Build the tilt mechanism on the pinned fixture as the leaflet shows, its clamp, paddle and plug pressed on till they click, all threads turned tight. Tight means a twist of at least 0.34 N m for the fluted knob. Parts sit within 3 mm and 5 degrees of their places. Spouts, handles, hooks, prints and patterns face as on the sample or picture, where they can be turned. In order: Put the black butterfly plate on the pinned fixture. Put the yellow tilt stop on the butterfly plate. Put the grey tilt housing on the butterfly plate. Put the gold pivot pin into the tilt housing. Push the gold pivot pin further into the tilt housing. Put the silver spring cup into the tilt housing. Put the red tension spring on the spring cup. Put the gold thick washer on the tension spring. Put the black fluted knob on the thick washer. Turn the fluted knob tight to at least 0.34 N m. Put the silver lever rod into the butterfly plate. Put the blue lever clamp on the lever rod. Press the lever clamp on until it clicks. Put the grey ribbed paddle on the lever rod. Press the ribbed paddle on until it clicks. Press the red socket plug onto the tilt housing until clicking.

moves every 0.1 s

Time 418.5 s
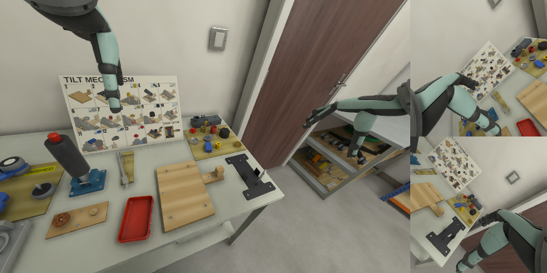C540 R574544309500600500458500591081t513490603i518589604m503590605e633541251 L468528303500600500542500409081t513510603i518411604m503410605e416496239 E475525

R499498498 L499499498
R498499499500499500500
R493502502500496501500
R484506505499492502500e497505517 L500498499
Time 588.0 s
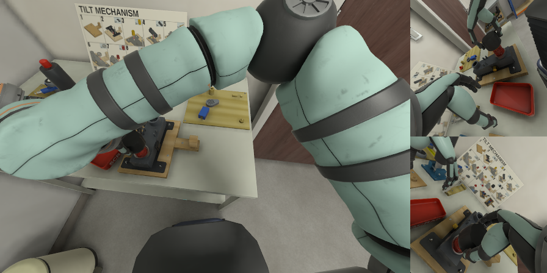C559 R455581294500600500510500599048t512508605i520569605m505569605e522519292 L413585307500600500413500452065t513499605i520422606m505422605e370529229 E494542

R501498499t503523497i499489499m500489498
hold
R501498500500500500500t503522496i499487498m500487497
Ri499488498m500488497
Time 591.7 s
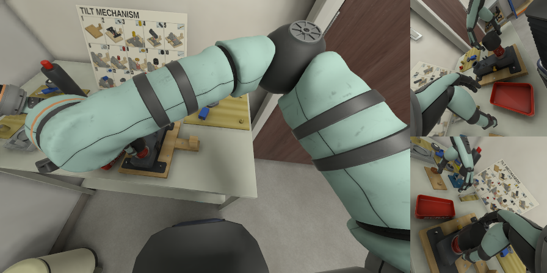C558 R455582295500600501473499596053t512506605i520572605m506572605e531529299 L413586307500600500413500452065t513499605i520422606m505422605e370530229 E494542

R500499498500515500500t500504500i500495500m500495500
R501499499500533500500i500499500m500499500
R501498499500534501500t502512499i499495500m500496499e472478479
R500498498501517500500t503520497i499491499m499492498
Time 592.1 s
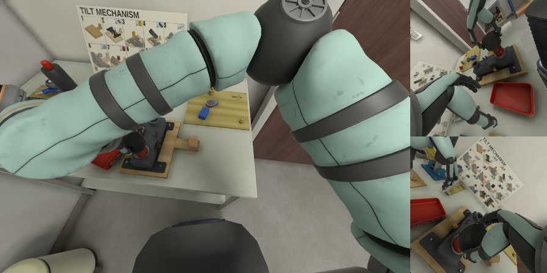C558 R455582295500600500511500599048t510509605i520569606m506569605e522521292 L412586307500600500413500452065t513499605i520422606m505422605e370530229 E494542

R501498499t504521497i499490499m499490498
Rt505522496i499487498m500487497
hold
R501498500500499501500t502512499i499494500m500494499
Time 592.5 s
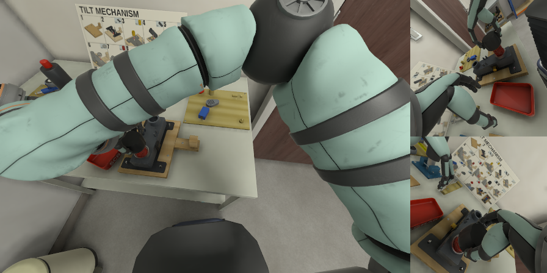C558 R455582294500600501514499599045t511510604i521568605m506568605e521520291 L413585307500600500413500452065t513499605i520422606m505422605e370529229 E494542

R501498500500497501500t499500500i500501500m500501500
R501498500500485500500t499500500i500502500m500502500
R501499499500467499500t500499500i500502500m500503500
R501499499500466500500t500499500i500502500m500503500e527534522
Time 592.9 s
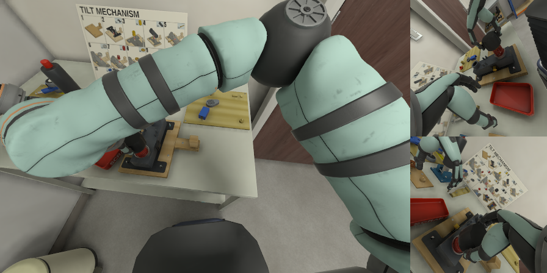C558 R455582295500600500488500599050t511508605i521570605m505570605e528525296 L413585307500600500413500452065t513499605i520422606m505422605e370530229 E494542

R502498500501482501500t499498500i500503500m500503500
Rt497498500i500503500
R501498498500500500500
hold
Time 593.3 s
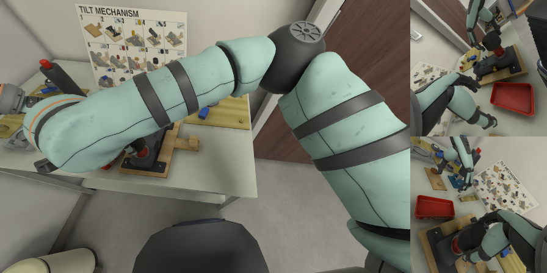C559 R455581294499600501473499596055t510505605i521573605m505573605e531530299 L412585307500600500413500452065t513499605i520422606m505422605e370529229 E494542

Rt501500500
R501499499500501500500t503504500i499495500m500495500
R501499499500503500500
R501498499500515500500t502504500m500495500
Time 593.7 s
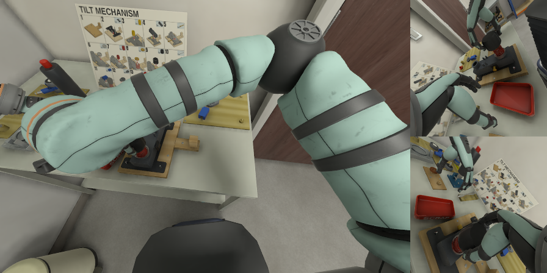C559 R455582294500600501475499597050t512507605i520569606m505569605e530529298 L413585307500600500413500452065t513499605i520422606m505422605e370529229 E494542

R501498499500533500500t501501500i500500499m500499500
R500498499500534500500t502509500i500497500m500497500
R500498499500518500500t503518498i499493499m500493498
Rt503522497i499490499m500490498
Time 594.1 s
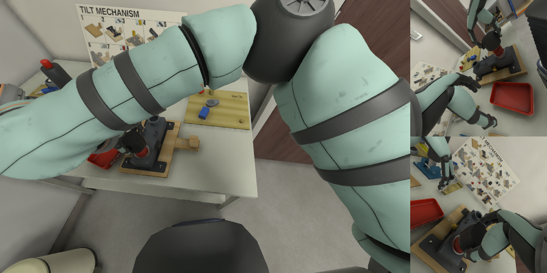C558 R455582295500600500514500599046t511510604i520568605m506569605e522519291 L413585307500600500413500452065t513499605i520422606m505422605e370529229 E494542

Ri499490499m499489497
Rt504522496i499488499m499487497
R502498500501498500500t501512499i499494500m500494499e501506503
R502498500501496500500t499500500i500501500m500501500e504507505
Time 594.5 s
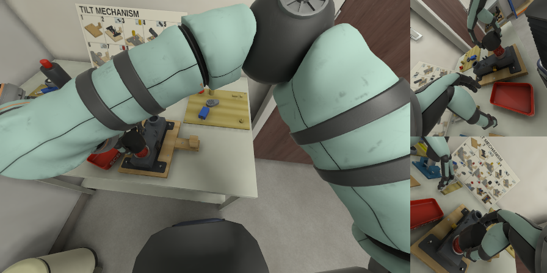C558 R455581295500600501513499599046t512509605i520567605m505568605e522520291 L413585307500600500413500452065t513499605i520422606m505422605e370529229 E494542

R502498500500485500500t499500500i500502500m500502500e512515512
R502499499499467500500t499500500i500503500m500503500
R502499499500466500500t499499500i500503500m500503500
R503498499501483501500t498498500i500503500m500503500
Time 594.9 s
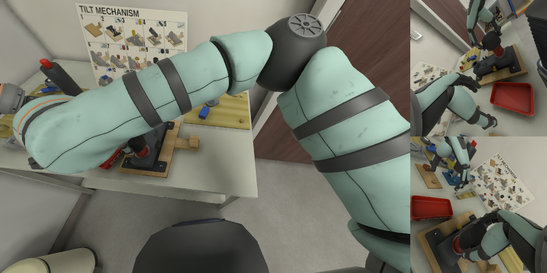C559 R455581294500600500477500597051t513507605i520570605m505570605e530529298 L413585307500600500413500452065t513499605i520422606m505422605e370529229 E494542

Rt497498500i500503500m500503500
R500498498500499500500t499499500
hold
Rt501500500
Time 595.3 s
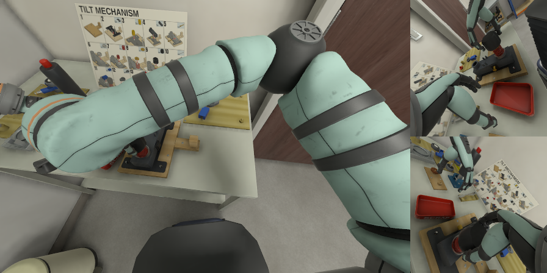C559 R455581294500600501473499596055t511505605i520573605m505573605e531530299 L413585307500600500413500452065t513499605i520422606m505422605e370529229 E494542

R501499500500501500500t502504500i500495500m500495500
R501499500500503500500
R501498499500515500500t501504500i500495500m500495500
R501498498500533500500t501502500i499500500m500500501
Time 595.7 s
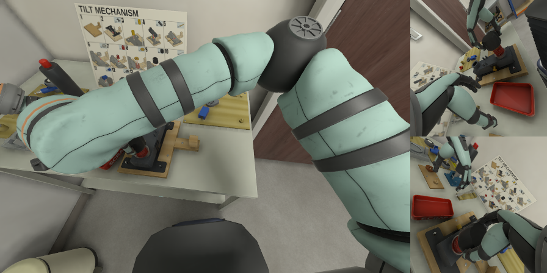C559 R455581294500600500483500599049t512507605i520568605m505569605e528527297 L412585307500600500413500452065t513499605i520422606m505422605e369529229 E494542

R500498498500534500500t501510500i499497500m500497500e473477479
R500498499501518500500t503518498i499492499m500493498
Rt505521497i499490499m500490497
Ri499490499
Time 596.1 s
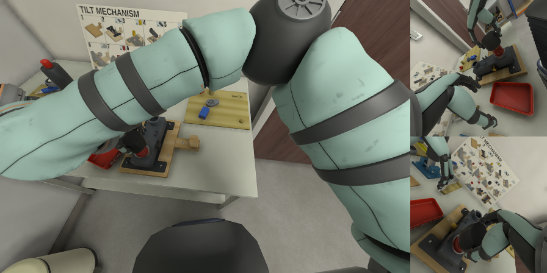C558 R455582295500600501514499599046t509510604i520568605m506568605e522520292 L413585307500600500413500452065t513499605i520422606m505422605e370529229 E494542

Rt506523496i498487498m499488497
R501498500500499500500t502512499i499494499m500494499
R501498500500497500500t499500500i500501500m500501500
R501498500500485500500t499500500i500502500m500502500
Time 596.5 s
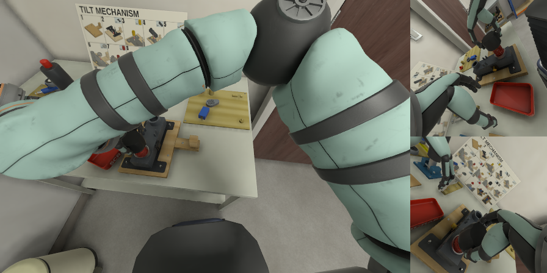C558 R455581295500600501511499599047t510508604i520568605m506568605e522521292 L413585307500600500413500452065t513499605i520422606m505422605e370529229 E494542

R501498499500467500500t499499500i500502500m500503500
R502498499500467501500t499499500i500503500m500503500
R502499499500483501500t499498500i500503500m500503500
Rt499498500i500503500
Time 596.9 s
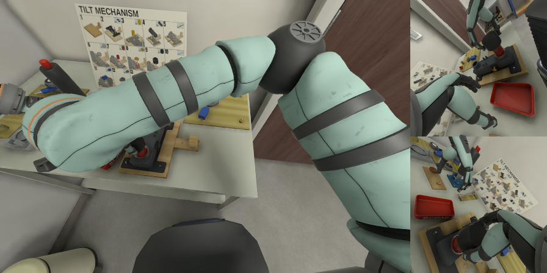C559 R455581294499600500473499596052t510506605i520571605m505571605e531530299 L412585307500600500413500452065t513499605i520422606m505422605e369529229 E494542

Rt499498500
Rt500499500m500501500
Rt502500500
Rt503501500i500497500m500497500
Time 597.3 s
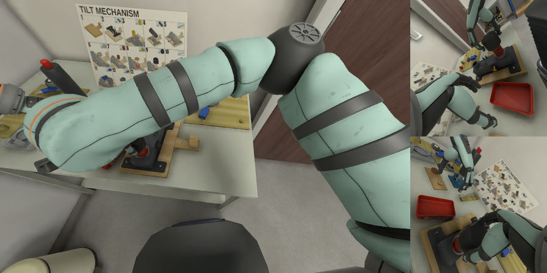C558 R455581294500600500473499596055t510505605i520573605m505573605e531530299 L413585307500600500413500452065t513499605i520422606m505422605e370529229 E494542

R501498499500502500500t503504500i500495500m500495500
R501498499500508500500i500495500e493499497
R501499499500524500500t501504500i500496500m500496500
R501499499500537500500t501500500i499499500m500500501
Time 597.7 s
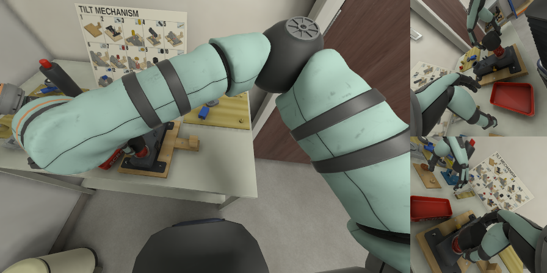C559 R455582294500600500490500600049t512507605i521569605m505569605e527526296 L412585307500600500413500452065t513499605i520422606m505422605e369529229 E494542

R501497498501527500500t502509500i499496500m500496500
Rt504518498i499493499m500493498
Rt504522497i499489499m500489497
hold
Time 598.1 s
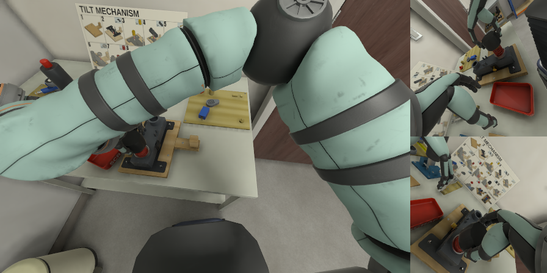C559 R455581294500600501514499599046t510510604i521568605m506568605e522520292 L413585307500600500413500452065t513499605i520422606m505422605e370529229 E494542

R501498500t504517498i499490499m499491498
R501498500500498500500t501506500i499497500m500497500
R501498501500493500500t500499500i500501500m500501500
R501498500500476500500t500499500i500502500m500502500
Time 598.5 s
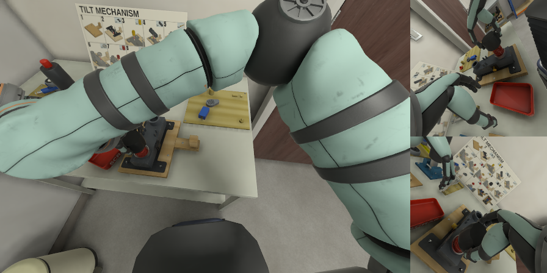C558 R455581295500600501509499600048t511507605i521568605m505568605e523522293 L413585307500600500413500452065t513499605i520422606m505422605e370529229 E494542

R501499499500463500500t500499500i500503500m500503500e529537524
R502499499501474500500t499499500i500503500m500503500
R501498499t499498500i500503500m500504500
R500498498500499500500t499498500
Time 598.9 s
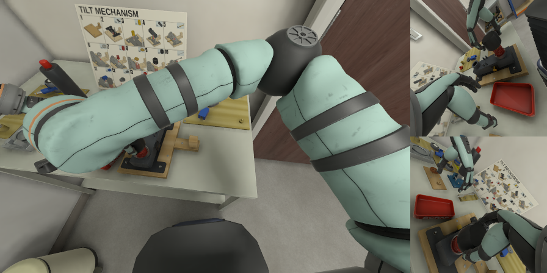C559 R455581295500600501473499596053t511506605i521571605m505572605e530531299 L412585307500600500413500452065t513499605i520422606m505422605e369529229 E494542

Rm500501500
Ri500501500m500501500
R502499500t501500500
Rt502501500i499501500
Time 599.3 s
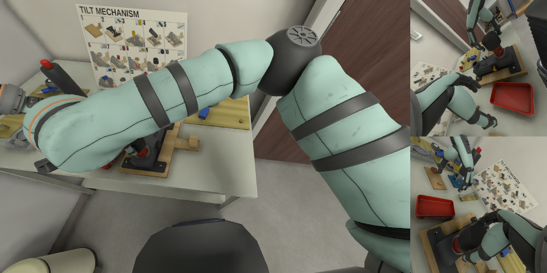C558 R455582295500600501473499596056t511505605i521573605m505573605e531531299 L413585307500600500413500452065t513499605i520422606m505422605e370529229 E494542

R501499499
R501499499
hold
hold
R501498499500502500500t500504500i500496500m500495500
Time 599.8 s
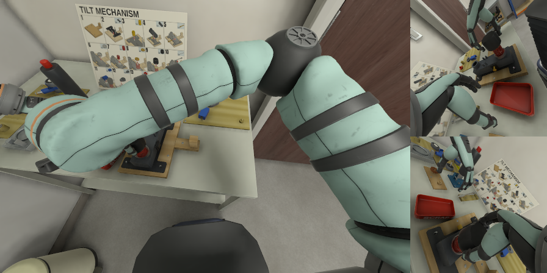C558 R455582295500600501473499596055t512506605i520573605m505574605e531531299 L413585307500600500413500452065t513499605i520422606m505422605e370529229 E494542

R501498499500507500500
R501499499500524500500i500496500m500495500
R501499499500537501500t501500500i501500500m500499500
R500498499501527501500t502505500i500498500m500498500
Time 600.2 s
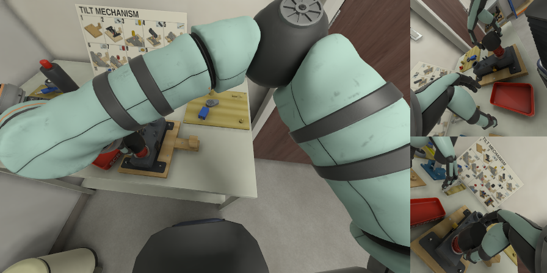C558 R455582295499600501510499599050t510507605i520570605m505569605e523523294 L412585307500600500413500452065t513499605i520422606m505422605e370529229 E494542

Rt503513499i499495500m500495499
Rt503522497i499491499m500491498
Rt504521497i499491499m500491498
R501498500t503516498i499494499m500494498
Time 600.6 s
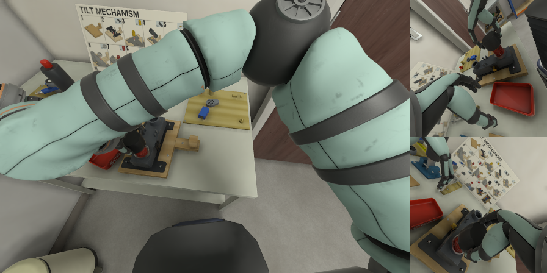C558 R455582295500600501514499599045t510509604i520567605m505567605e522521292 L413585307500600500413500452065t513499605i520422606m505422605e370530229 E494542

R501498500500498500500t501505500i500498500m500498500
R501498500500493500500t500499500i500501500m500501500e506510507
R501498500500476500500t500499500i500502500m500502500
R501498499500463500500t500498500i500503500m500503500
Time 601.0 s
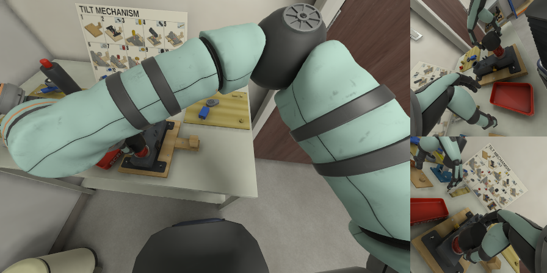C559 R455582295500600501488499599049t510507604i520569605m505569605e526525295 L413585307500600500413500452065t513499605i520422606m505422605e370529229 E494542

R501498499500474500500t499498500i500503500m500503500e521530516
R501499499500491500500t499498500i500503500m500503500
hold
R501499498500500500500
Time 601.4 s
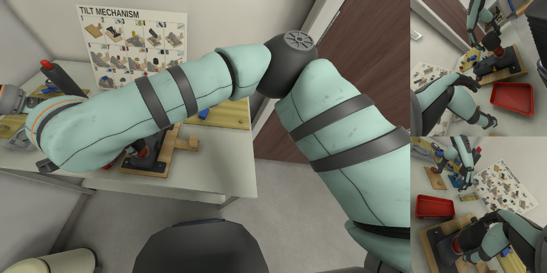C558 R455582295500600501473499596054t510505604i520572605m505572605e531532299 L412586307500600500413500452065t513499605i520422606m505422605e370529229 E494542

Rt503502500i500497500m500497500
R502498500500502500500t503504500i500495500m500495500
R501498499500508500500t503504500
R500499498500524500500t501500500i500499500m500500501
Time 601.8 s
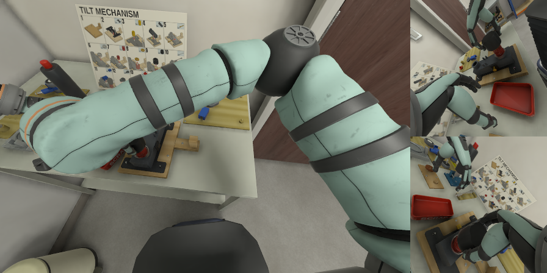C558 R455582295500600500483500599049t512507604i520569605m505568605e529531298 L412586307500600500413500452065t513499605i520422606m505422605e369529229 E494542

R500499498500537500500t501508500i500497500m500497500
R501497499500527501500t502517498i499493499m500493498
R501497499t503523497i499490499m500490497
Rt505521497i499490499
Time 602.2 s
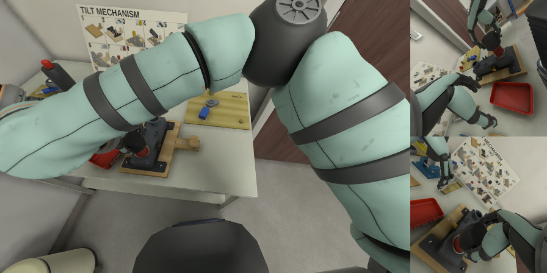C558 R455582295499600500514500599045t509510604i520568605m506568605e522522292 L413586307500600500413500452065t513499605i520422606m505422605e370530229 E494542

Rt506523496i499487498m499487497
Rt504518498i499491499m499491498
R501498500501498500500t501506500i499497500m500497500
R501498500501493500500t499500500i500501500m500501500
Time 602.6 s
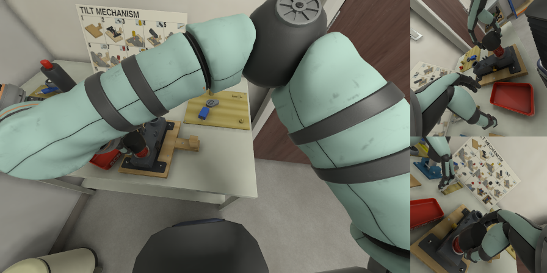C558 R455582295499600501511499599047t510508604i520567605m505567605e522522292 L413586307500600500413500452065t513499605i520422606m505422605e370530229 E494542

R501498499500476499500t500499500i500502500m500502500e518524517
R501498499500463499500t500499500i500503500m500503500
R502498500500474501500t499498500i500503500m501503500
R501498499500491501500t499497500i500503500m501504500
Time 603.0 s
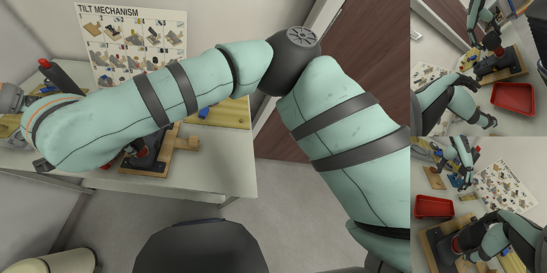C559 R455581294499600500473499596052t511506605i521571605m505571605e531531299 L413585307500600500413500452065t513499605i520422606m505422605e369529228 E494542

Rt498497500
Rt499498500
Rt501500500i500501500
Rt502501500
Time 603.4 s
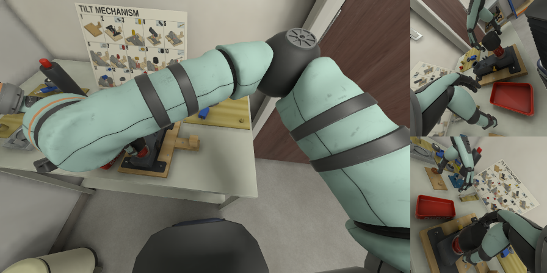C559 R455581294500600500472499596056t510504605i521573605m506573605e531532299 L413585307500600500413500452065t513499605i520422606m505422605e370529229 E494542

R502499499500491500500t503501500
R501499499500474500500t502501500
R501499499500463500500
R502499500501460500500
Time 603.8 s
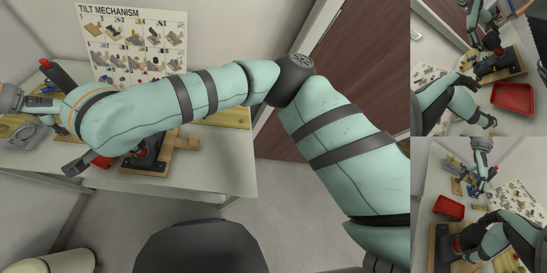C559 R455581294500600500436500577055t512505605i521573605m506573605e538542303 L413585307500600500413500452065t513499605i520422606m505422605e370529229 E494542

R502499499501459500500t501500500e524541505
R501499499500459500500
R501499499500459500500
R501499499500460500500
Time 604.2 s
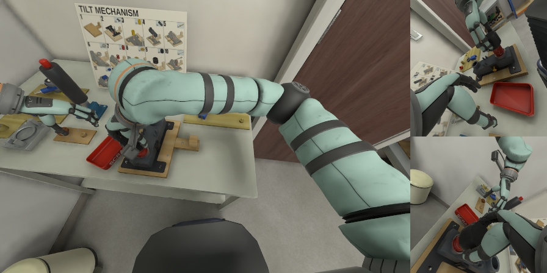C559 R455582294500600500403500524055t513505605i521573605m506573605e547556304 L412585307500600500413500452065t513499605i520422606m505422605e370529229 E494542

R501499500501469501500
R501499499501485501500
hold
hold
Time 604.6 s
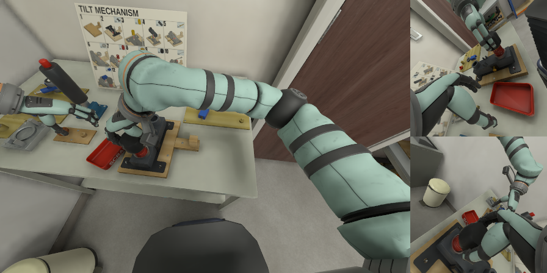C559 R455582294499600500400499504055t513505605i521573605m506573605e548560304 L412585307500600500413500452065t513499605i520422606m505422605e370529229 E494542

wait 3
R501498499
hold
hold
R501498499500502500500t500502500i499497500m500497500
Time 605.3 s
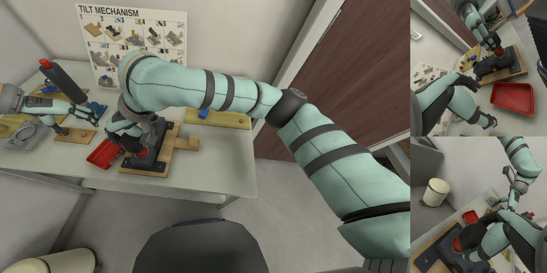C559 R455582294499600501400499504055t513505605i520573605m506573605e548560304 L412585307500600500413500452065t513499605i520422606m505422605e370529229 E494542

R501498499500508500500t500508500i499492500m500492500
R501499499500525500500t500511500i500488500m500488500e498491501
R501500499500543500500t500503500i500497500m500499500
R501500499500550500500t502514498i499494499m499494498
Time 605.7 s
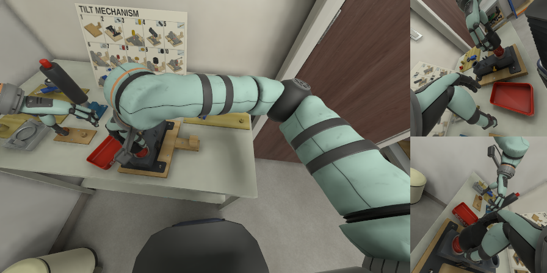C559 R455582294500600500413500549048t510508605i521568606m506569606e546554304 L412585307500600500413500452065t513499605i520422606m505422605e370529229 E494542

R502500499500548500500t505530493i498487498m499486496
R502499500500530501500t508541487i497480496m499480494
R501498500500511501500t508539488e493496498
Rt509541485i496477495m498477493
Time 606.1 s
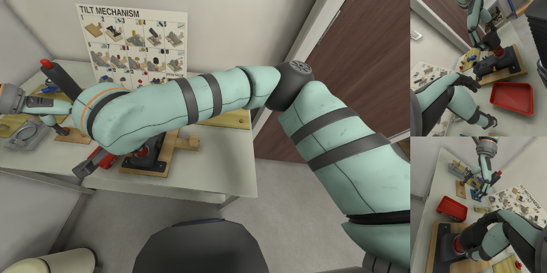C558 R455582294499600501435499576044t509511604i521567605m507569605e540545304 L413585307500600500413500452065t513499605i520422606m505422605e370530229 E494542

R502499501500501500500t510541485
R502499501500503500500t511541485m498477493
R502499500500515500500
R502499500500528500500
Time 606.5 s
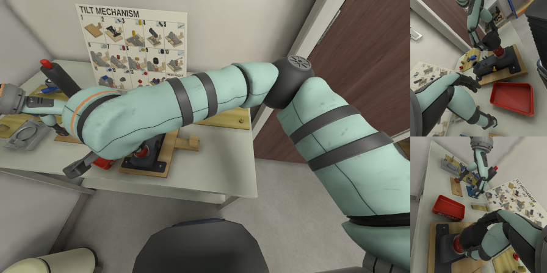C558 R455582294500600501447499585044t511511604i521567605m506568605e538542303 L413585307500600500413500452065t513499605i520422606m505422605e370529229 E494542

R501499500500534500500
R502499500500533500500
R502499500500521500500
R503499500500509500500t513540486i496478495m498478493
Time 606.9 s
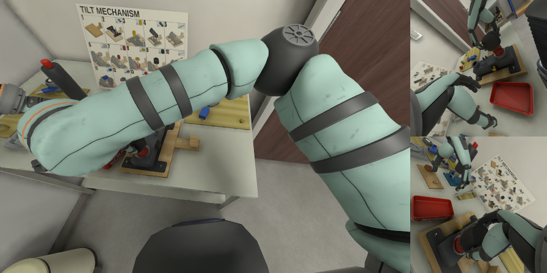C558 R455582295500600501481499598044t507511604i521566605m506568605e530530298 L413585307500600500413500452065t513499605i520422606m505422605e370529229 E494542

Rt515539487i496480496m498479494
Rt515538487
R503499500500504500500t515537489i496481496m498480495
R502499500499517500500t515536489
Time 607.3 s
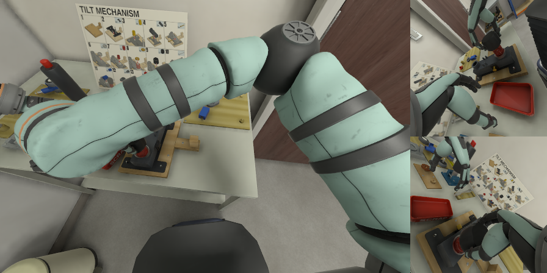C558 R455582294500600501486499599044t509510604i521567605m506568605e529529298 L413585307500600500413500452065t513499605i520422606m505422605e370529229 E494542

R502499499499529500500m499481495e478481484
R502499499500522500500
Rt516536489
Ri496482496
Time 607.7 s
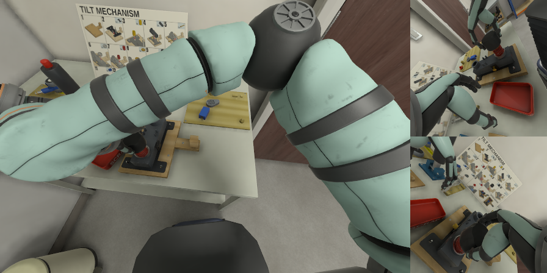C558 R455582295500600502508498600044t507511604i522566605m507568605e523524293 L413585307500600500413500452065t513499605i520422606m505422605e370529229 E494542

Rt519535489
hold
Lt500502500i499498500m500505499
Rt520535489 Lt500505500i497495500m499519493
Lt500508499i495491499m499537475
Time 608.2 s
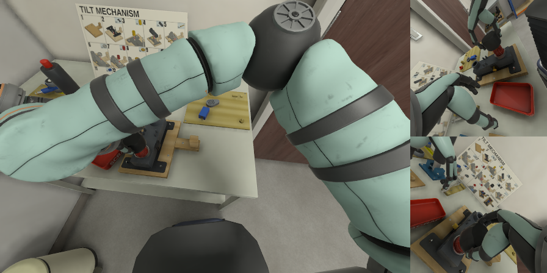C558 R455582295500600502508498600044t508510604i522566605m507568605e523524293 L413585307500600500413500452063t513503605i518418606m505436601e370529229 E494542

Lt500509498i494492498m500534462
Lt500507499m501519467
Li498498499
Lm500501493
